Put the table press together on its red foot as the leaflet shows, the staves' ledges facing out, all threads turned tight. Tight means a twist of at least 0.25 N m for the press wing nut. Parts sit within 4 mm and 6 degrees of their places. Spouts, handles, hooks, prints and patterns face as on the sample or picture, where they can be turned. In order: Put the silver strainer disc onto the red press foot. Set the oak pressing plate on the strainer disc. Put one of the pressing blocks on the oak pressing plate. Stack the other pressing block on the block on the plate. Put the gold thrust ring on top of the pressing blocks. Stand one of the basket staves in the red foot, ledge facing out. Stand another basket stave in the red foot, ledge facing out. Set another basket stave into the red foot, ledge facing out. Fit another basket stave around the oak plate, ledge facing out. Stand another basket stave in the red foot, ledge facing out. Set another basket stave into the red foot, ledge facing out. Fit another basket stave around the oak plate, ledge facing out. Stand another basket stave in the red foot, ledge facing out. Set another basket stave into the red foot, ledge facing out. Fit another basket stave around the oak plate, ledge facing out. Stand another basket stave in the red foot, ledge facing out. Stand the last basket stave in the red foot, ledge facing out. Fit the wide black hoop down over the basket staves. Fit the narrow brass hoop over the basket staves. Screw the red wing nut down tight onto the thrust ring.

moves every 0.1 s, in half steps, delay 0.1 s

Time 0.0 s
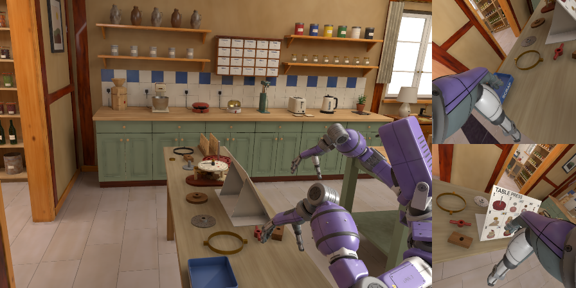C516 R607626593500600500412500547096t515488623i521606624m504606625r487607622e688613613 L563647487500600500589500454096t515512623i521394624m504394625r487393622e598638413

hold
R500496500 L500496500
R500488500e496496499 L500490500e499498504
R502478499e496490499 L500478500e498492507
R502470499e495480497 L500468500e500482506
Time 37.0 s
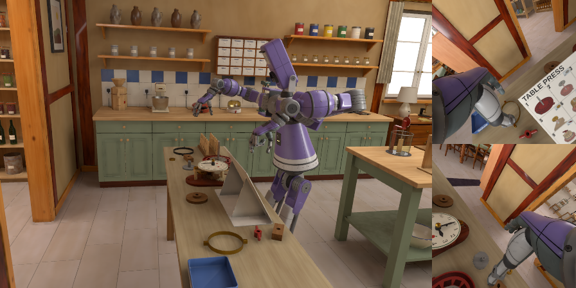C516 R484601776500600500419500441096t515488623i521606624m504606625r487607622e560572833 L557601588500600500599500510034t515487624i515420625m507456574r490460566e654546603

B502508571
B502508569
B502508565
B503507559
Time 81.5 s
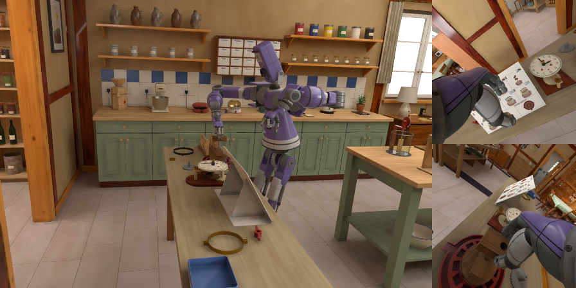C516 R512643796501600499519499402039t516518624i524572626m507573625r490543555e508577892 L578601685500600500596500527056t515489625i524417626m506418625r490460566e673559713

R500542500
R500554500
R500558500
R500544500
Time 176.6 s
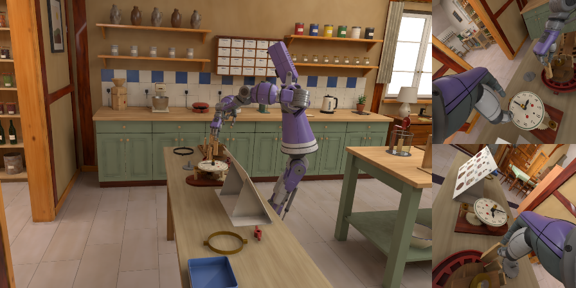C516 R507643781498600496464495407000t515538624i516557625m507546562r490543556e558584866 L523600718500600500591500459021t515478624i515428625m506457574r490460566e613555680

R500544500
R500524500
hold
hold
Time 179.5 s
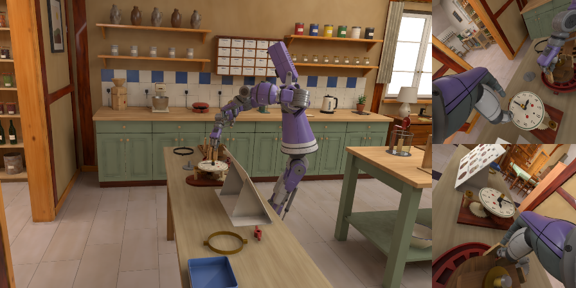C516 R508658781498600496464495407001t515536624i516558625m507546562r490543556e559593863 L523600718500600500591500459021t515478624i515428625m506457574r490460566e613555680

R500482500t500494500i499505500m500499504r500499504
R497468503500502500500m500500505r500497506
R477456515501508502500m499498508r500498508
R457450533502516506500m499499504e494460516
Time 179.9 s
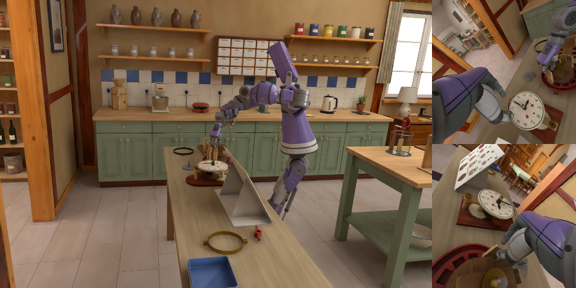C516 R507655781498600496463495407007t515531624i515563625m507545565r490541559e559591864 L523600718500600500591500459021t515478624i515428625m506457574r490460566e613555680

R456456564503526510500m500498505r500500504e500452544
R468468592505530511500m500499504
R485482608505530511500r500500502
R496490611505530511500
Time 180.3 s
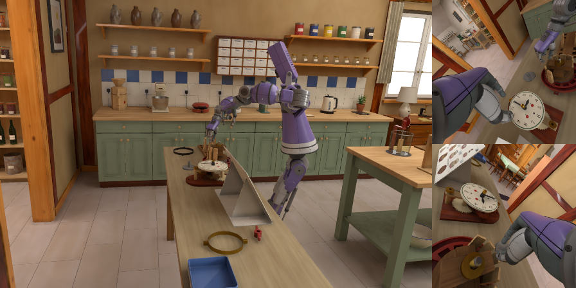C516 R499646794492600499449495414009t515530624i515564625m507543571r490540565e559583873 L523600718500600500591500459021t515478624i515428625m506457574r490460566e613555680

R504498611507530510500m500501501
R508500610507530509500m500501501e538486576
R511504613508530508500e542492573
R513506613508530508500e544500569
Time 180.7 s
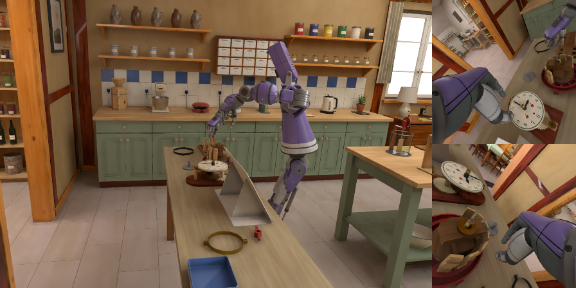C516 R499645817484599506432493427009t515530624i515564625m506543573r490540566e566579890 L523600718500600500591500459021t515478624i515428625m506457574r490460566e613555680

R515510612508530506500e548506566
R514510608508530506500e547506557
R514514608510532506500e547508549
R516520610511532503500e546510545
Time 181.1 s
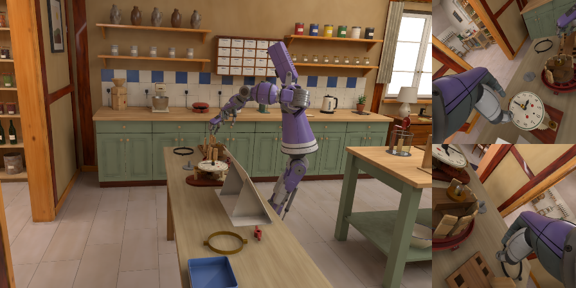C516 R502646841481597515418493443009t515530624i515564625m506543574r490540566e576579904 L523600718500600500591500459021t515478624i515428625m506457574r490460566e613555680

R516526608511534503500e542512538
R514538602511534503500
R511546574511530503500
R506556542509522502500
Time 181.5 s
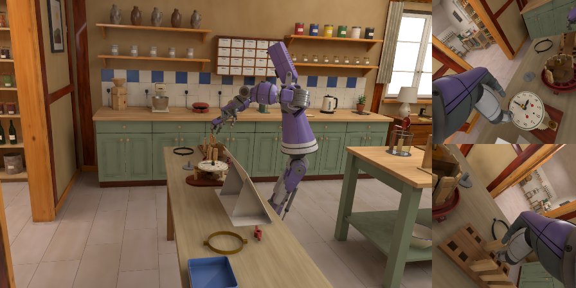C516 R506652864483595526407494464009t515530624i515564625m506543574r490540566e585582912 L523600718500600500591500459021t515478624i515428625m506457574r490460566e613555680

R502556516
R499546504
R500524500500500500500
hold
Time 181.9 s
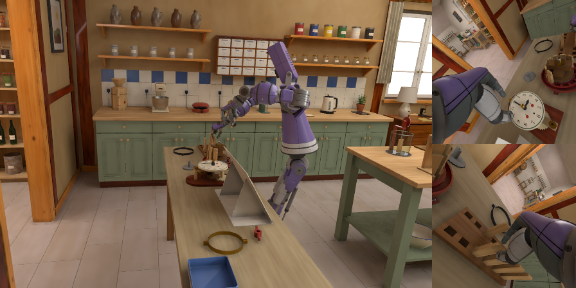C516 R506662870486594532404494473009t515530624i515564625m506543574r490540566e585589911 L523600718500600500591500459021t515478624i515428625m506457574r490460566e613555680

hold
Rt500503500i500497500
Rt500505500i501495500
hold
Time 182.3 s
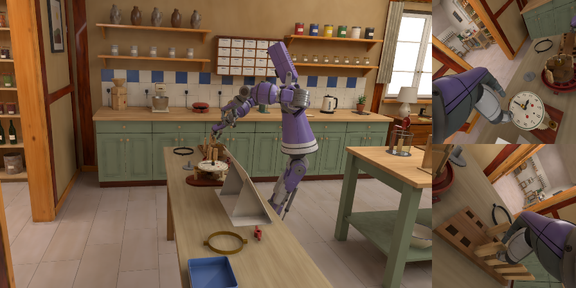C516 R507663870486594532404494473007t515531624i515563625m506543574r490540566e585589911 L523600718500600500591500459021t515478624i515428625m506457574r490460566e613555680

Rt500505500i501495500
Rt500504500i500495500
Rt500504500i500495500
Rt500501500i500497500
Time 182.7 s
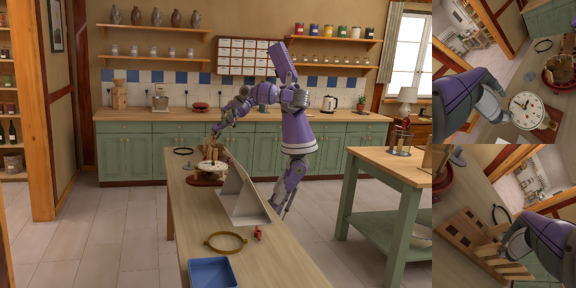C516 R506663870486594532404494473000t515536625i516558626m506543574r490540566e585589911 L523600718500600500591500459021t515478624i515428625m506457574r490460566e613555680

Rt500505498i501495498r500500499
Rt501510496i502491496m500500497r500500497
Rt501513495i502489495
R500498500m500500497r500500497
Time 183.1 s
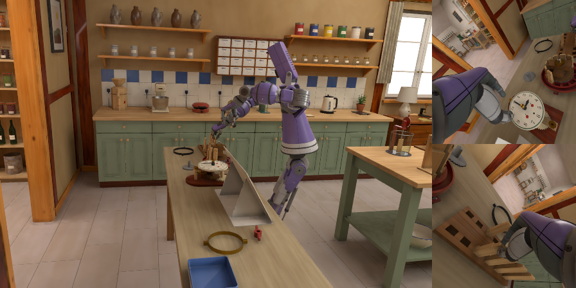C516 R506663870486594532404494473000t515537624i516556625m506543573r490541564e585589911 L523600718500600500591500459021t515478624i515428625m506457574r490460566e613555680

R500482500i502489496m500500497r500500497
R499464496m500500497
R497446482500492500500m500500497r500500497e497466503
R498438463500480500500e494460502
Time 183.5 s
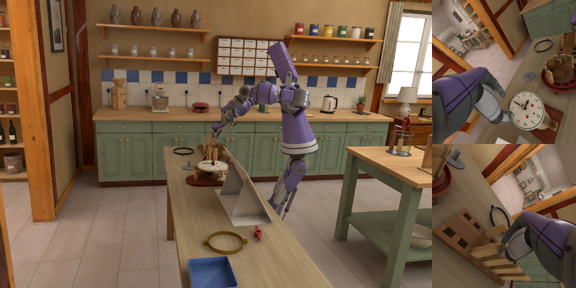C516 R506659869486594531404494473000t515538624i517557625m506544569r490541561e586588912 L523600718500600500591500459021t515478624i515428625m506457574r490460566e613555680

R501426444500472500500m500500497r500501497e491456498
R508426433500466500500e491458496
R510422426500464500500
R514428423502464499500m500500497r500501498
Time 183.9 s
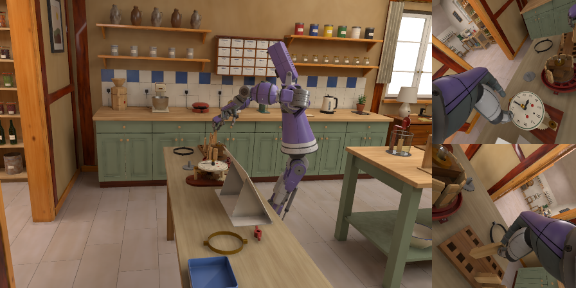C516 R507643857479594528412494453000t515538624i517557625m507544566r490541558e584579912 L523600718500600500591500459021t515478624i515428625m506457574r490460566e613555680

R514430419500462500500
R517436420499462498500
R518438416500462500500t502510497m500501499r500501499
R518442416500462500500e476460474
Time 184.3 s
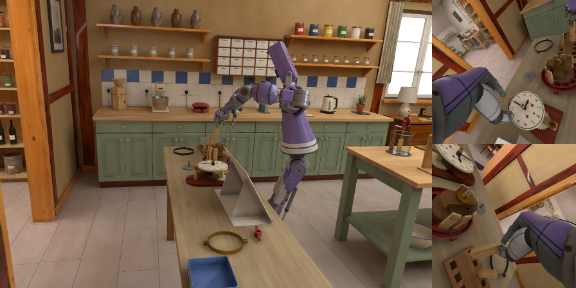C516 R510629840472594522428495431000t515538624i517557625m507544563r490542556e581571909 L523600718500600500591500459021t515478624i515428625m506457574r490460566e613555680

R517448414500462500500e474460468
R517452412500464500500
R514458411498464501500
R514464409498462499500
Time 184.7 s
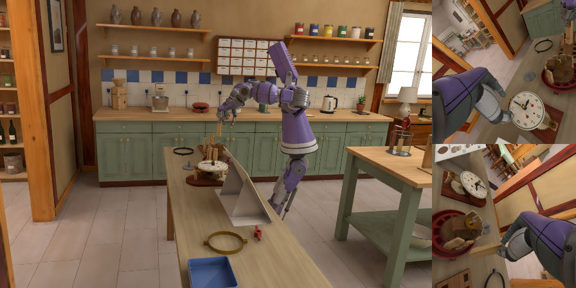C516 R513618821467593514449495414000t515537624i517556625m507545563r490543556e576563902 L523600718500600500591500459021t515478624i515428625m506457574r490460566e613555680

R512470409499462498500
R510478412500464500500
R508488410498462501500e466498445
R507500413498462499500e467508443
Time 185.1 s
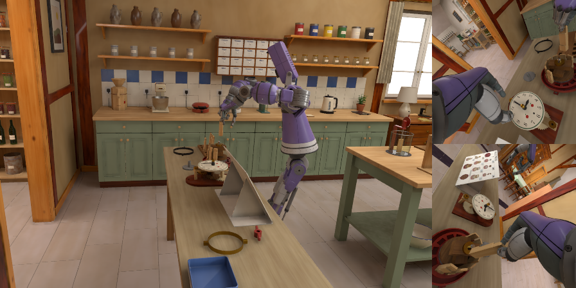C516 R515612802465594504474495403000t515537624i517556625m507545563r490543556e568560892 L523600718500600500591500459021t515478624i515428625m506457574r490460566e613555680

R504514418498462499500e467524443
R502528427498462501500e470538446
R500550442498464501500
R498556457498468501500
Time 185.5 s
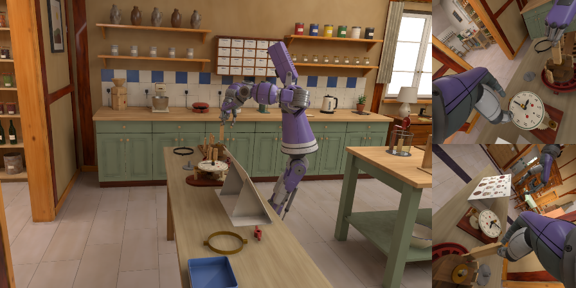C516 R516617785466594493502494400000t515537624i517556625m507545563r490543556e562565880 L523601718500600500591500459021t515478624i515428625m506457574r490460566e613555680

R500556477498474501500
R499546490500482500500
R499526498t503511496i501489496
R500508500
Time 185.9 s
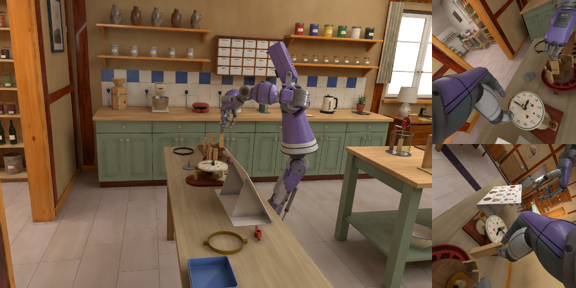C516 R516627780468594487518493402000t515537624i517556625m507545563r490543556e559576874 L523600718500600500591500459021t515478624i515428625m506457574r490460566e613555680

hold
hold
R501516502499500502500
R501534502
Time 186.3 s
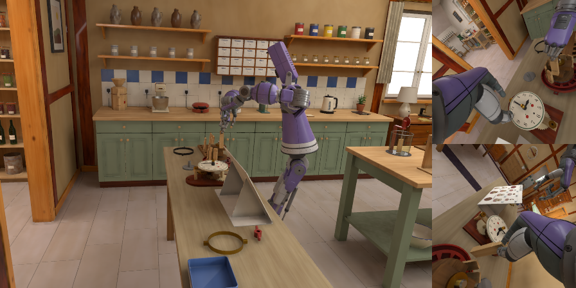C516 R516628780468594487518493402000t516538624i516556625m507545563r490543556e559577874 L523600718500600500591500459021t515478624i515428625m506457574r490460566e613555680

R501560502e502528499
R501576502499502502500e503534497
R501584502e505544495
R501582502e506548492
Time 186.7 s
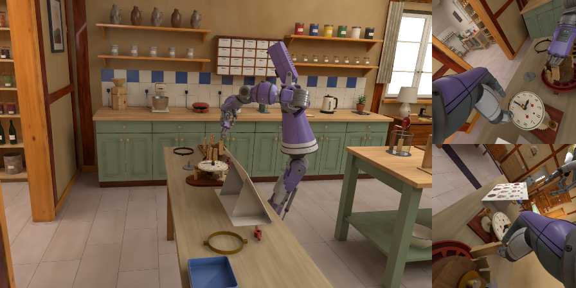C516 R516641780466593487518492402000t516537624i516556625m507545563r490543556e559582874 L523600718500600500591500459021t515478624i515428625m506457574r490460566e613555680

R500566500e504540491
R500544500e502526493
R500524500t501511497
hold
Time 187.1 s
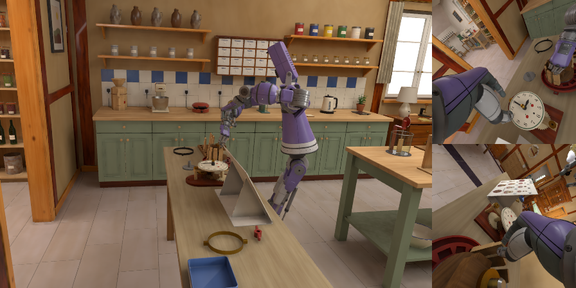C516 R516654781466593487518492402000t517537624i516556625m507545563r490543556e560591873 L523600718500600500591500459021t515478624i515428625m506457574r490460566e613555680

hold
hold
hold
R501500502
R501502502502498499500
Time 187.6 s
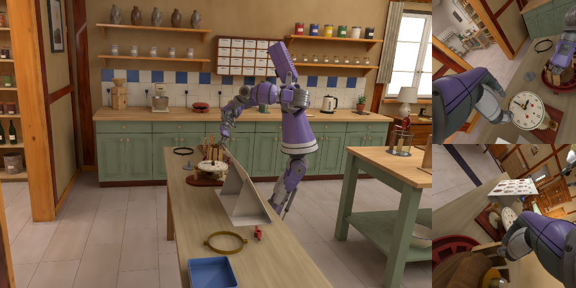C516 R516654781466593487518492402000t516538624i516557625m507545563r490543556e560591872 L523600718500600500591500459021t515478624i515428625m506457574r490460566e613555680

hold
R500502500
R500504500
R500506500
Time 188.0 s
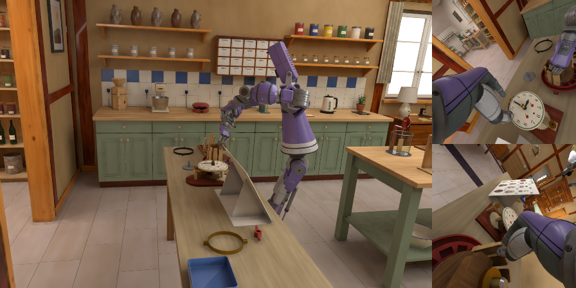C516 R516654781467593487519493402000t516538624i516557625m507545563r490543556e560591872 L523600718500600500591500459021t515478624i515428625m506457574r490460566e613555680

R502506499
R500504500
R500504500
R500506500
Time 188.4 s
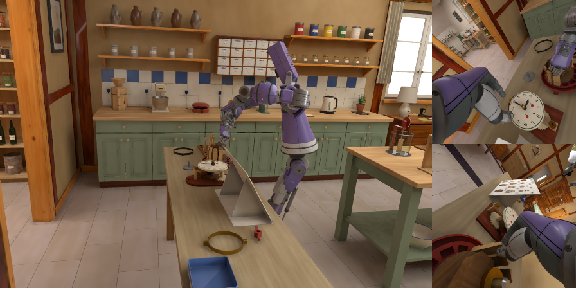C516 R516655781466593487518493402000t516538624i516557625m507545563r490543556e561592872 L523600718500600500591500459021t515478624i515428625m506457574r490460566e613555680

R500500500
hold
hold
hold
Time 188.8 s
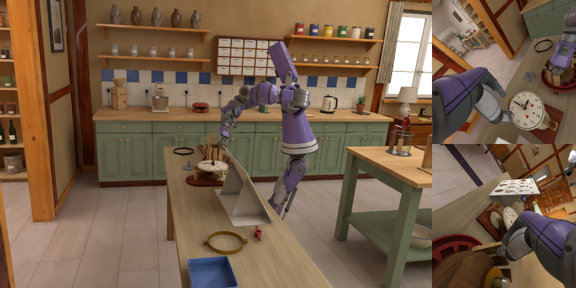C516 R516655781467593487518493402000t516538624i516557625m507545563r490543556e561592872 L523600718500600500591500459021t515478624i515428625m506457574r490460566e613555680

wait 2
R500496500
R500494500
R500494500
hold
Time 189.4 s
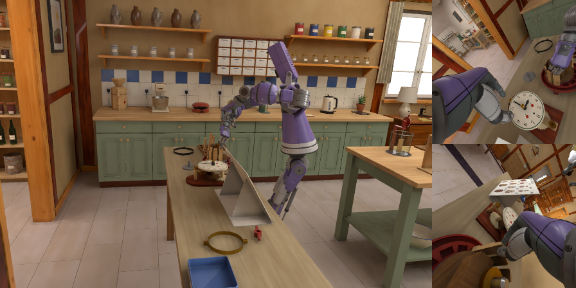C516 R516654781467593487518493402000t516538624i516557625m507545563r490543556e560592872 L523600718500600500591500459021t515478624i515428625m506457574r490460566e613555680

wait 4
R500502500502500499500t500511496
R500504500
R500506500
R500506500
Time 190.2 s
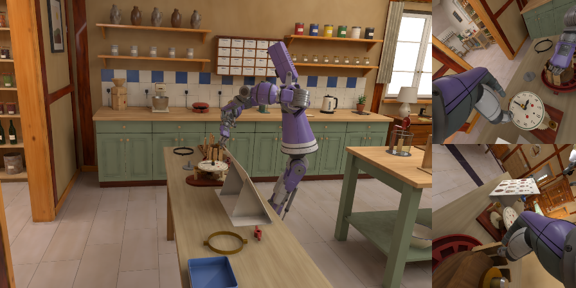C516 R516655781467594488518494402000t515538624i516557625m507545563r490543556e560591872 L523600718500600500591500459021t515478624i515428625m506457574r490460566e613555680

R500506500
R500504500
R500504500
R500504500
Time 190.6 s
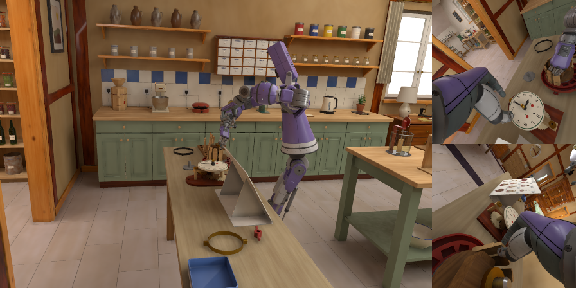C516 R516656781467594488518494402000t515538624i516557625m507545563r490543556e560592872 L523600718500600500591500459021t515478624i515428625m506457574r490460566e613555680

R500506500
R500508500
R500510500
R500512500
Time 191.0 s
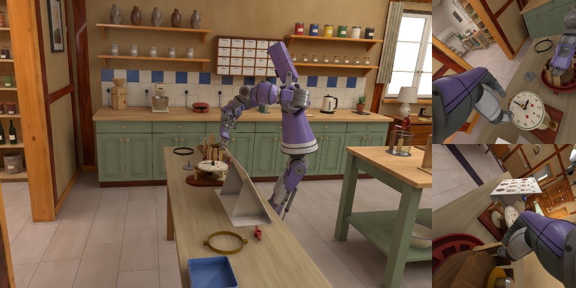C516 R516657781467594488518494402000t515538624i516557625m507545563r490543556e561593871 L523600718500600500591500459021t515478624i515428625m506457574r490460566e613555680

R500510500
hold
R500500500
hold
hold
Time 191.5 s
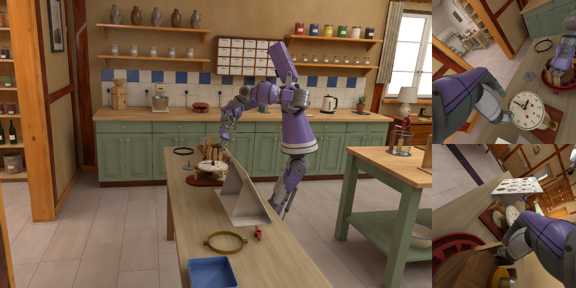C516 R516659781467594488518494402000t515538624i516557625m507545563r490543556e561594871 L523600718500600500591500459021t515478624i515428625m506457574r490460566e613555680

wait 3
Rt501508497i501491497
R500498500t500503499i500497499
Rt500499500i500501500
R500496500t500499500
Rt500498500i500502500
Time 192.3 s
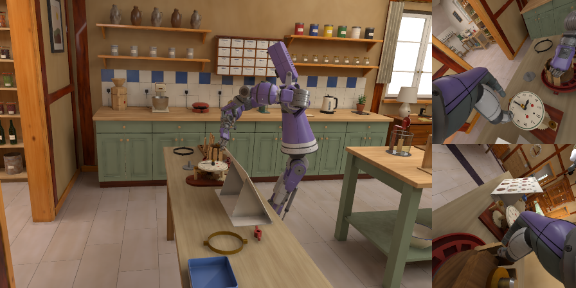C516 R516658781467594488518494402000t515537624i516558625m507545563r490543556e561594871 L523600718500600500591500459021t515478624i515428625m506457574r490460566e613555680

R500494500t500498500i500502500
R500484500t500494500i499506500m500500502r500499502
R500470500500502500500t500489500i499511500r500499505
R500462500499512498500t500487500i499512500m500499507r500497506
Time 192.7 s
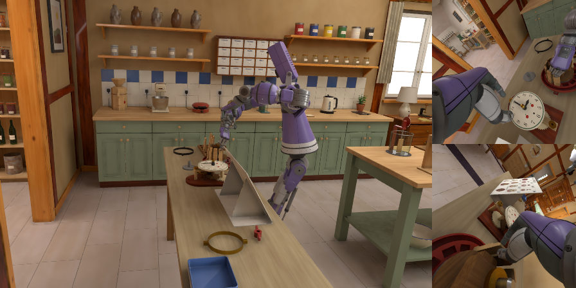C516 R516657781467594488518494402004t515534624i516560625m507545563r490543556e561593871 L523600718500600500591500459021t515478624i515428625m506457574r490460566e613555680

R500460500501524498500m500499504r500498507
R501464504501532496500m500499507r500499505
R500466508501536496500m500500505r500500504
R501474516501540496500i500501500m500500505
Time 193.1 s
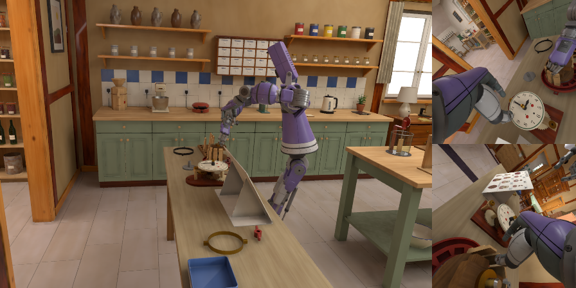C516 R516649781467594493504494400021t515522624i515572625m507543569r490540564e559585873 L523600718500600500591500459021t515478624i515428625m506457574r490460566e613555680

R502478520500540494500
R501482525498540494500
R499484525499540496500
R498488530499540496500e506500515
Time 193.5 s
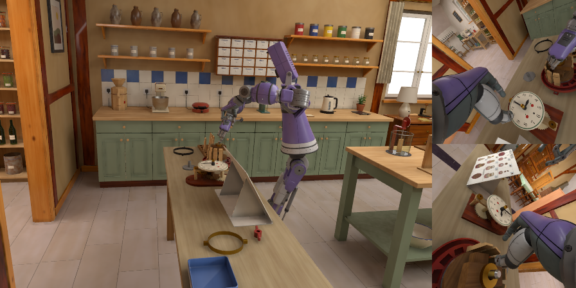C516 R516644786469595502476495403022t515521624i515573625m507543574r490540566e560582876 L523600718500600500591500459021t515478624i515428625m506457574r490460566e613555680

R497488532498540494500
R495490533498540494500
R495494535498540494500
R496494537499540496500
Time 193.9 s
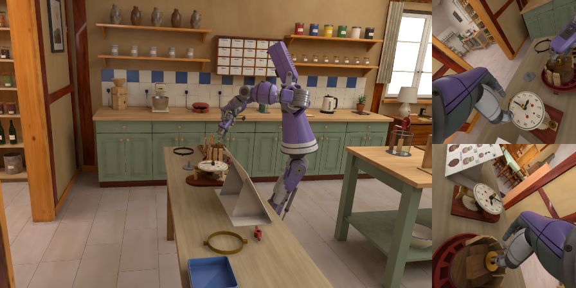C516 R516641793475596510449495414022t515521624i515573625m507543574r490540566e562583880 L523600718500600500591500459021t515478624i515428625m506457574r490460566e613555680

R494496539499540496500
R492496540499540496500
R491496540497540497500
R491498540497538497500e503500510
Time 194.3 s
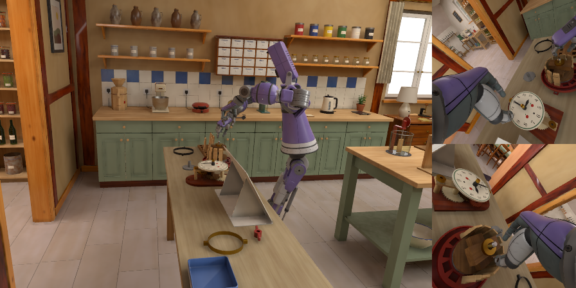C516 R515640801481597515426496433022t515521624i515573625m507543574r490540566e563585882 L523600718500600500591500459021t515478624i515428625m506457574r490460566e613555680

R490498544497540497500e503498510
R488498545497540497500e505500509
R487498543497540497500e504504507
R487502543497538497500e504504507
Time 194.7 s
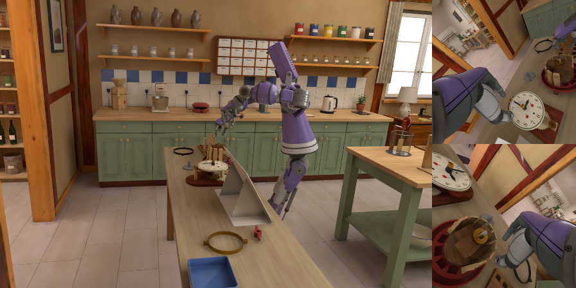C516 R513640810488598517410496457022t515521624i515573625m507543574r490540566e564585885 L523600718500600500591500459021t515478624i515428625m506457574r490460566e613555680

R488504545498538499500
R484502546496540499500
R484504546496540499500
R482502547498538499500
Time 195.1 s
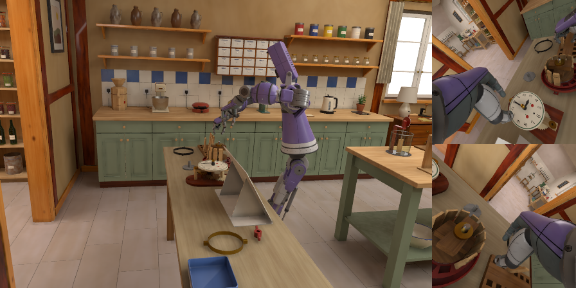C516 R511640819494599516401497484022t515521624i515573625m507543574r490540566e565586886 L523600718500600500591500459021t515478624i515428625m506457574r490460566e613555680

R483504549498540499500
R482506547496540499500
R480506547496538499500e501500504
R479506550496540501500
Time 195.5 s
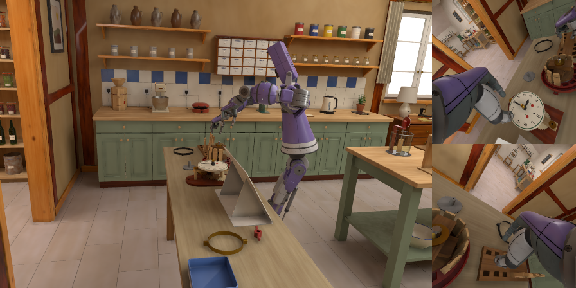C516 R507641829500599514401498513022t515521624i515573625m507543574r490540566e566588887 L523600718500600500591500459021t515478624i515428625m506457574r490460566e613555680

R478506548496540501500
R478508548496538501500
R478508548496538501500
R478510548496538501500
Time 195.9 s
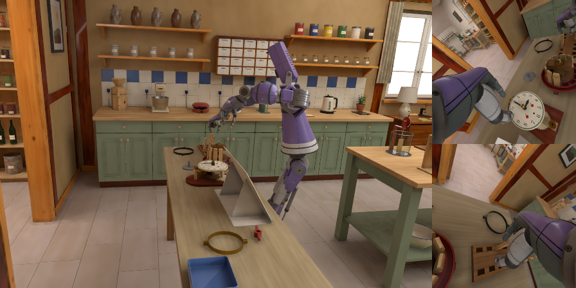C516 R503643839503599510409498541022t515521624i515573625m507543574r490540566e566589887 L523600718500600500591500459021t515478624i515428625m506457574r490460566e613555680

R476512548497540503500
R476512546497540503500
R473512545497540503500e494502487
R475516543497538503500
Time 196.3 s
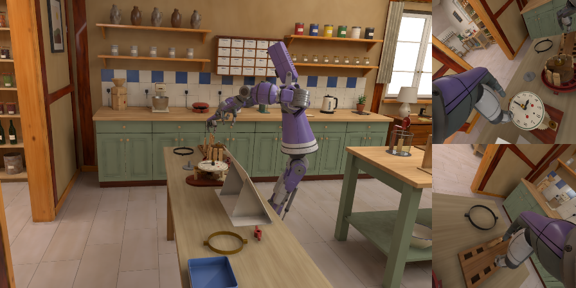C516 R498645849504600506424499565022t515521624i515573625m507543574r490540566e566591886 L523600718500600500591500459021t515478624i515428625m506457574r490460566e613555680

R473518545497538503500
R475522543497540503500
R477522538497536505500
R486516525499524504500
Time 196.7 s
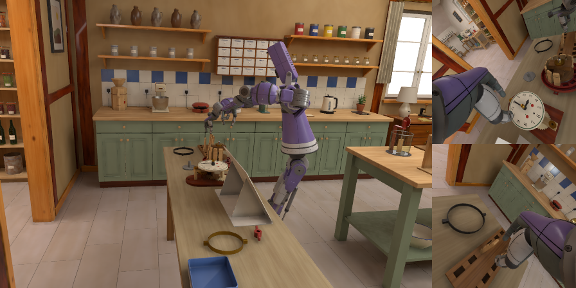C516 R493649858504600502446500584022t515521624i515573625m507543574r490540566e564592882 L523600718500600500591500459021t515478624i515428625m506457574r490460566e613555680

hold
hold
hold
R491516513498514501500
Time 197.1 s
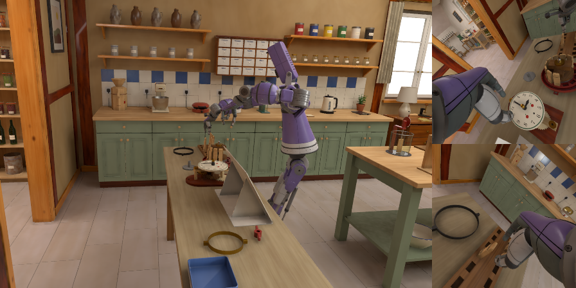C516 R491651861502600502455500589022t515521624i515573625m507543574r490540566e564594880 L523600718500600500591500459021t515478624i515428625m506457574r490460566e613555680

R482532524499530502500
R485544521499532502500
R491546511499524502500
R497546505499512502500
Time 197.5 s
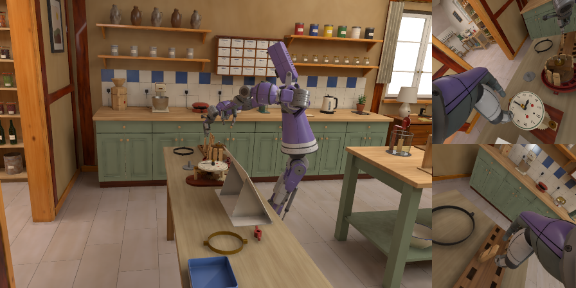C516 R488656865501600500470500595022t515521624i515573625m507543574r490540566e562596874 L523600718500600500591500459021t515478624i515428625m506457574r490460566e613555680

R501542502
R500524500
hold
R498500501
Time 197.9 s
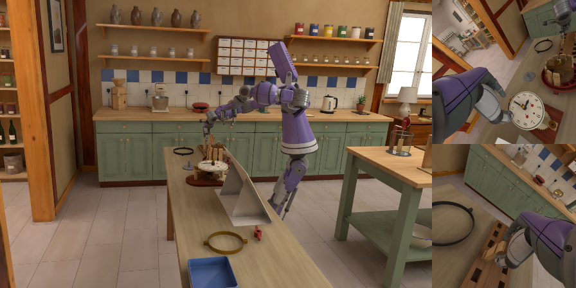C516 R488664866500600500475500597022t515521624i515573625m507543574r490540566e562600870 L523600718500600500591500459021t515478624i515428625m506457574r490460566e613555680

hold
R500500500
Rt500502500i500497500
Rt500505500i500495500
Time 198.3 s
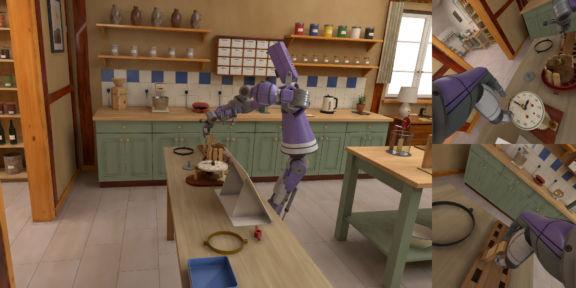C516 R488664866500600500475500597022t515521624i515573625m507543574r490540566e562600870 L523600718500600500591500459021t515478624i515428625m506457574r490460566e613555680

Ri500495500
Rt500504500i500495500
Rt500503500i500495500
Rt500503500i500495500
